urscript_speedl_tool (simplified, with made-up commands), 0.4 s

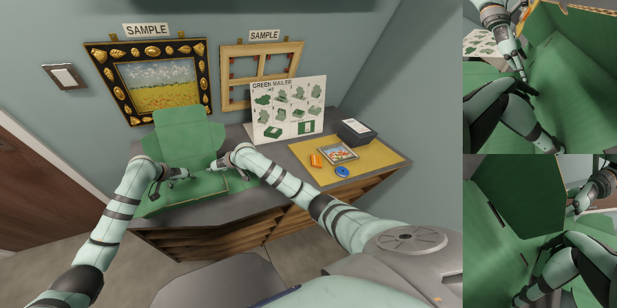R -49 548 414, -7 85 51, -99 0 -15, 60, tips 13 -10 103, 13 87 104, 5 36 62. L -185 554 345, -8 98 16, -86 2 -51, 61, tips 10 12 102, 13 -87 105, 6 -37 63. Base. Head -18 44. Camera 565, 2 74 67, 100 -2 0

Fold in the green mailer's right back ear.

right: speedl(in_tool([0.001, -0.005, -0.005, -0.01, 0.02, 0.00]), a=5)
right: rq_move(61)
right: set_thumb([0.000, 0.000, 0.000])
right: set_index([0.000, 0.004, -0.002])
right: set_middle([0.000, 0.000, 0.000])
left: speedl(in_tool([0.000, 0.000, 0.000, 0.00, 0.00, 0.00]), a=5)
left: rq_move(110)
left: set_thumb([0.002, -0.003, 0.000])
left: set_index([0.000, 0.000, 0.000])
left: set_middle([0.000, 0.000, 0.000])
set_base([0.000, 0.000, 0.000])
set_head([0.00, 0.00])
